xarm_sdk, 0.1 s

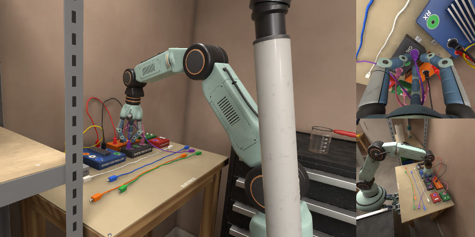R 566 -107 74, 9 -1 -100, 98 15 9, 22, tips 0 -19 147, 16 10 147, -17 10 146. Base. Camera -112 595 356, 53 -83 -19, -83 -55 8
arm.set_servo_cartesian([565.9, -107.0, 73.8, 175.0, 1.5, 98.5])
arm.set_gripper_position(134)
arm.move_thumb(0.0, -18.9, 146.9)
arm.move_index(16.3, 9.5, 146.5)
arm.move_middle(-17.0, 10.0, 146.5)
base.move(0.0, 0.0, 0.0)

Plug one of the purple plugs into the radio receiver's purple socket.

arm.set_servo_cartesian([563.0, -108.1, 83.7, 175.0, 1.5, 98.5])
arm.set_gripper_position(133)
arm.move_thumb(0.0, -19.4, 146.3)
arm.move_index(17.0, 9.6, 146.5)
arm.move_middle(-17.2, 10.2, 146.6)
base.move(-0.1, 0.1, 0.0)
